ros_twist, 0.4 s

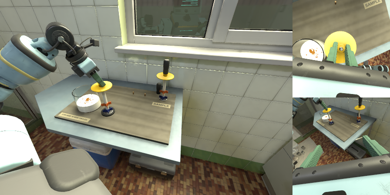R 434 -57 288, 22 89 -39, 98 -21 5, 110. L 440 513 182, 41 -7 -91, -16 -99 0, 20. Base. Camera 214 58 432, 62 54 -58, 66 -75 0

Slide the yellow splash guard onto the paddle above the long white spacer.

right_twist: {linear: {x: 0.000, y: 0.000, z: 0.000}, angular: {x: 0.00, y: 0.00, z: 0.00}}
right_gripper: {position: 0.110}
left_twist: {linear: {x: 0.005, y: -0.001, z: -0.010}, angular: {x: 0.01, y: 0.07, z: 0.00}}
left_gripper: {position: 0.018}
cmd_vel: {linear: {x: 0.000, y: 0.000}, angular: {z: 0.000}}
